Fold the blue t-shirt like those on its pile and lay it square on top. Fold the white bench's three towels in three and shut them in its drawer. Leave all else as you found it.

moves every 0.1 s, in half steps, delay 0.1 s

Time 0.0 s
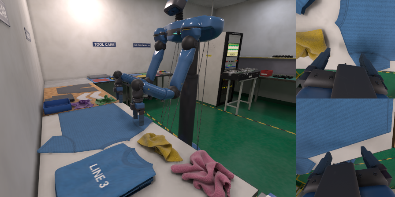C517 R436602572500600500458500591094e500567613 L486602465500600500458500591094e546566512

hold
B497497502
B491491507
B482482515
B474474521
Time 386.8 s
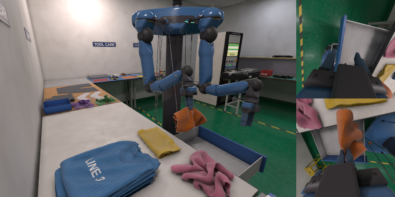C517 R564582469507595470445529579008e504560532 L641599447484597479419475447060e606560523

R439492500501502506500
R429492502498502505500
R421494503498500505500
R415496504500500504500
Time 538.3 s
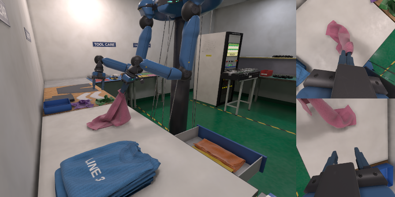C517 R403567538496595469417480448055e479529579 L457562499454587519541502591004e561531500

R523512499494494492500
R545524498489490485497
R553526497487488484500
R552526495486488482500
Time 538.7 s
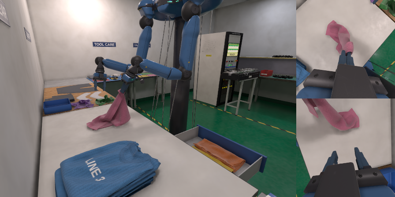C517 R407570538503594465418482446055e481529580 L457562499454587519541502591004e561531500

R551528493486488482500
R551530492488488481500
R550530490488488481500
R548528486486488482500
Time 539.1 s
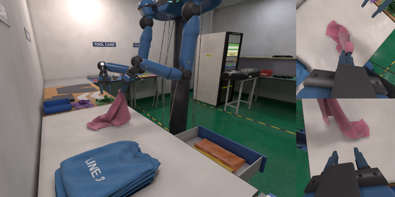C517 R419576536519588457421487440052e485530582 L457562499454587519541502591004e560531500

R548528484486488482497
R547530482489490483500
R546530480489490483500
R546532480490488482496
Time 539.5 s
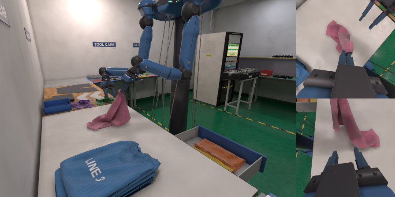C517 R430583532535580450425491434052e486530582 L457562499454587519541502591004e561531500

R544532477490488482500
R546532474490488482500
R545532472492488482500
R543532469492488482500
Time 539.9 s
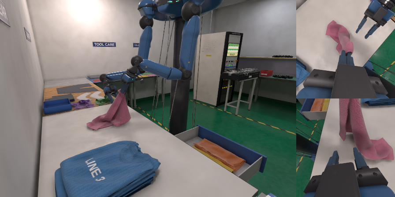C517 R440590527550570448431496428048e484530581 L457562499454587519541502591004e561531500

R542534467490490482497
R541530469491490484500
R524518481496494491500
hold
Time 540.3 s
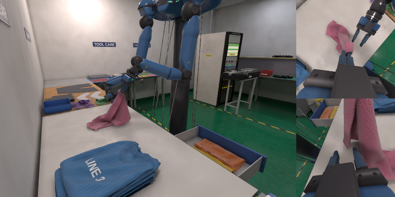C517 R450598520563558449437500422045e479529577 L457562499454587519541502591004e561531500

R501500502
hold
hold
hold
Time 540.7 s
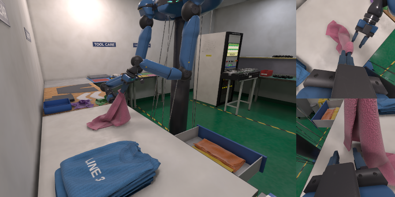C517 R450598519564558449438500422045e478528577 L457562499454587519541502591004e560531500

R520518481
R540538461
R544540460
R540534466498500501500
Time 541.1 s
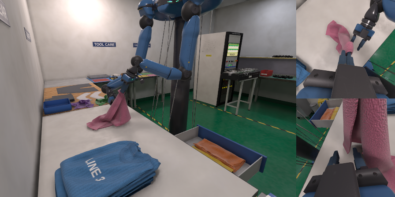C517 R455603515564557449438501422045e479528576 L457562499454587518541502591004e560531500

R533528471
R527524478
R523518482
R518514486
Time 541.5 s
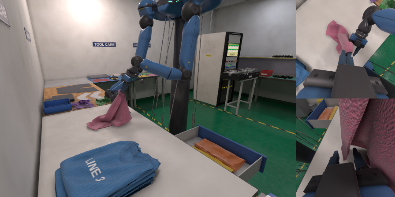C517 R462609508564557449438500422045e478528573 L457562499454587519541502591004e560531500

R514510487
R511508491500500500485
R507504495
hold
